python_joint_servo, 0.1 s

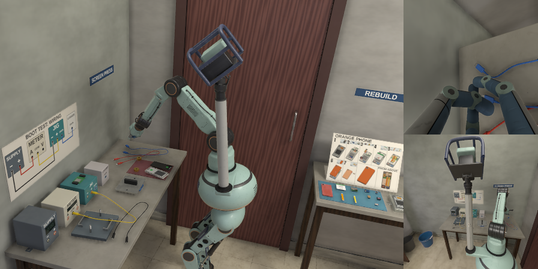R joints 16 38 102 -118 20 -40, 599 -261 911, 53 -48 -70, -52 47 -72, 16, tips 0 25 108, 7 9 146, -7 10 146. Torso joints 278. Base. Camera -265 1780 2006, 17 -88 -43, -97 -23 8
arm.servo_j([0.277, 0.665, 1.781, -2.062, 0.343, -0.696])
arm.gripper.move(0.016)
arm.move_thumb(0.000, 0.025, 0.108)
arm.move_index(0.007, 0.009, 0.146)
arm.move_middle(-0.007, 0.010, 0.146)
torso.move(0.278)
base.move(0.000, 0.000, 0.000)

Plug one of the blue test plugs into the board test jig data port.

arm.servo_j([0.288, 0.769, 1.717, -2.196, 0.340, -0.574])
arm.gripper.move(0.015)
arm.move_thumb(0.000, 0.025, 0.109)
arm.move_index(0.005, 0.008, 0.146)
arm.move_middle(-0.005, 0.009, 0.145)
